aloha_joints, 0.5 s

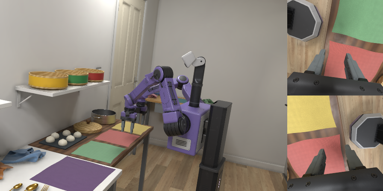R joints 133 32 49 106 -34 -83 -19, 476 -138 910, 0 0 -100, -99 -13 0, 50. L joints 160 -8 22 110 14 -56 -39, 441 83 908, 0 0 -100, 98 20 0, 50. Torso joints 645. Base. Camera -362 1550 1457, 43 -88 -18, -88 -45 11
[2.784, -0.145, 0.392, 1.920, 0.242, -0.976, -0.680, 0.53, 2.321, 0.566, 0.862, 1.853, -0.599, -1.442, -0.327, 0.53, 0.645, 0.000, 0.000, 0.000]

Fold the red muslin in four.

[2.756, -0.141, 0.425, 1.901, 0.205, -0.973, -0.663, 0.53, 2.302, 0.573, 0.864, 1.862, -0.626, -1.430, -0.363, 0.53, 0.645, 0.000, 0.000, 0.000]
